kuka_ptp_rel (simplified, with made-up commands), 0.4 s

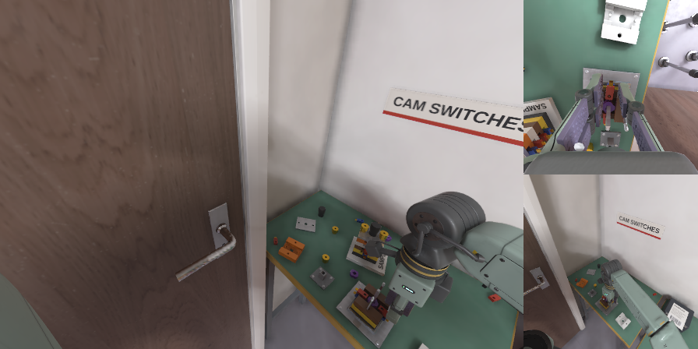R joints 77 104 -77 132 -72 94 -22, 560 -66 79, -1 -6 -100, -98 20 0, 20. Torso joints 618. Base. Camera 231 48 548, 70 45 -55, 54 -84 0

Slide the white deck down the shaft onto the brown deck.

PTP_REL {A1 6.23, A2 -4.77, A3 3.57, A4 1.27, A5 -1.33, A6 3.69, A7 -31.39}
GRIP(71.1)
